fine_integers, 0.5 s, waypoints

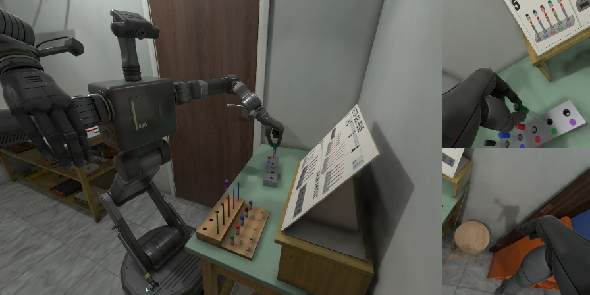R 369 -362 436, 0 0 -100, 100 0 0, 96, tips 15 -12 123, 21 106 124, 4 106 125, -13 107 122, -28 104 102. L 452 387 192, 7 3 -100, -93 -36 -7, 1, tips 16 -35 124, 16 -57 126, 7 -45 63, -10 -43 56, -22 -42 51. Base. Camera 797 -464 589, -56 72 -42, 79 61 -2
36933,-36173,43647,-22193,-22197,1,9600,1494,-1205,12306,2111,10566,12424,395,10633,12532,-1255,10669,12162,-2816,10436,10223,45246,38732,19160,-25435,17393,-603,106,1552,-3524,12444,1580,-5727,12593,686,-4533,6263,-1011,-4304,5554,-2190,-4175,5077,0,0,0

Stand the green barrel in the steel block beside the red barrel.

36955,-36181,43639,-22189,-22192,-2,9600,1492,-1200,12307,2112,10562,12425,393,10631,12533,-1256,10666,12164,-2816,10434,10224,45382,38746,14967,-25430,17393,-595,9,1767,-4829,12036,1783,-4457,12159,681,-4525,6325,-1023,-4333,5527,-2127,-4100,5082,-10,-9,0
